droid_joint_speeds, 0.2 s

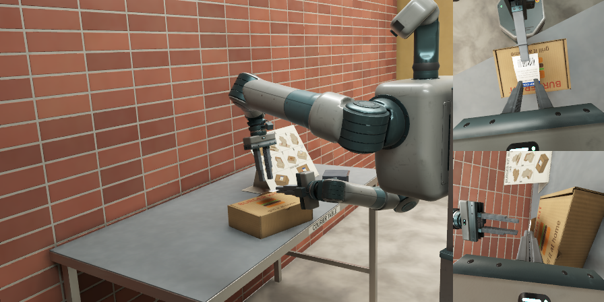R joints 33 14 -75 117 -41 -89 -19, 609 15 140, 98 0 -17, -17 0 -98, 0. L joints 103 3 -122 60 126 -77 46, 687 15 175, -18 0 -98, 0 100 0, 30. Torso joints 734. Base. Camera -590 1128 624, 79 -58 -20, -60 -80 -6

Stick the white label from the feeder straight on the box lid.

[-0.05, 0.02, -0.03, -0.09, -0.06, 0.08, 0.09, 1.00, -0.11, -0.02, -0.02, -0.03, -0.05, 0.07, 0.00, 0.77, -0.001, 0.000, 0.000, 0.00]
